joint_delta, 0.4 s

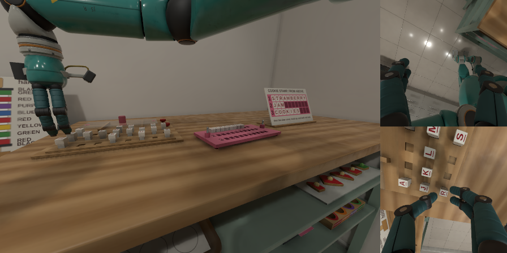R joints 115 42 -78 75 -83 89 67, 583 -63 63, 0 0 -100, -99 16 0, 23, tips 0 -21 145, 12 20 146, -12 20 147. L joints 44 107 27 124 -48 115 -32, 289 332 258, 0 0 -100, 0 -100 0, 126, tips 0 75 145, 12 -74 147, -12 -74 147. Torso joints 399. Base. Head -46 14. Camera 163 -67 135, 68 -70 -24, -72 -70 0

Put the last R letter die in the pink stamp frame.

R496496498499496493501501t500500500i500500500m500501500 L500499500500500500500500
